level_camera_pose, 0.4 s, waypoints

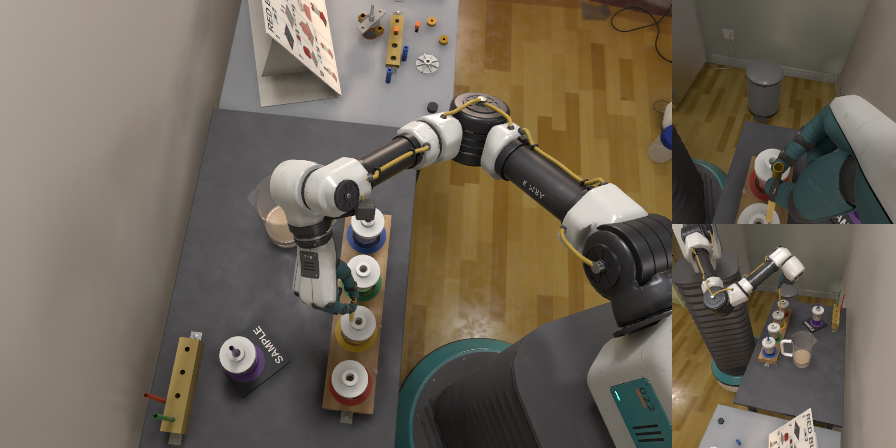R 24 967 235, 47 87 -13, -28 1 -96, 0, tips 15 37 124, 16 55 125, 6 45 63, -10 43 56, -22 42 51. Base. Camera 1275, 0 93 36, 100 0 0
R506742309547587487472501404000t500500500i500500500m500500500r500500500l500500500 B500500500

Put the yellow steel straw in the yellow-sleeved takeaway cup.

R510743310549587489478500402000t501513495i502487495l501499501
